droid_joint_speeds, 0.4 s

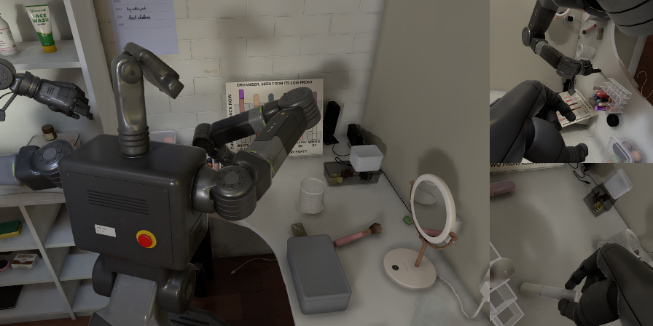R joints 113 21 -115 122 80 -102 152, 393 -136 71, -10 -7 -99, 56 -83 0, 4, tips 15 33 124, 15 61 125, 7 44 72, -10 41 65, -22 39 59. L joints 125 108 -59 136 144 -79 -57, 240 283 351, 59 -10 -80, 4 99 -10, 20, tips 15 -22 125, 16 -71 126, 6 -43 74, -10 -40 66, -21 -39 59. Torso joints 189. Base. Camera -565 -414 862, 79 21 -58, 26 -97 -1

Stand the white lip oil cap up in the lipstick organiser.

[0.12, -0.18, -0.08, -0.28, 0.16, 0.09, -0.22, 0.99, 0.000, 0.000, 0.000, 0.000, 0.000, 0.000, 0.000, 0.000, 0.000, 0.000, 0.000, 0.000, 0.000, 0.000, 0.000, 0.00, -0.01, 0.02, 0.00, 0.00, -0.01, 0.02, 0.79, 0.000, 0.000, 0.000, 0.000, 0.000, 0.000, 0.000, 0.000, 0.000, 0.000, 0.000, 0.000, 0.000, 0.000, 0.000, -0.003, 0.000, 0.000, 0.000]
